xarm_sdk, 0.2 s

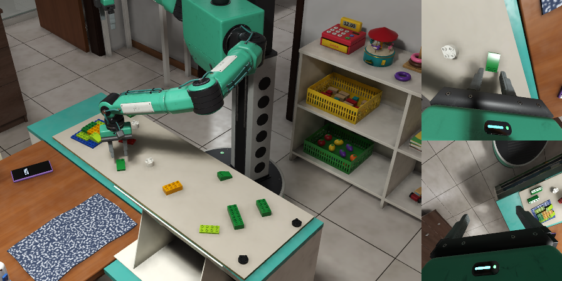R 404 -373 325, -1 0 -100, 0 100 0, 110. L 619 203 65, 0 1 -100, 94 -33 0, 38. Base. Camera 1081 1679 1224, -40 -70 -59, -86 51 -1
right.set_servo_cartesian([403.7, -372.9, 324.5, 179.9, -0.6, -180.0])
right.set_gripper_position(850)
left.set_servo_cartesian([619.0, 202.8, 64.7, -179.9, -0.5, 70.9])
left.set_gripper_position(293)
base.move(0.0, 0.0, 0.0)

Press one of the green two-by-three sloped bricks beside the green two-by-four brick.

right.set_servo_cartesian([403.8, -373.5, 324.1, 179.9, -0.6, -180.0])
left.set_servo_cartesian([619.4, 202.4, 60.1, -179.9, -0.6, 71.0])
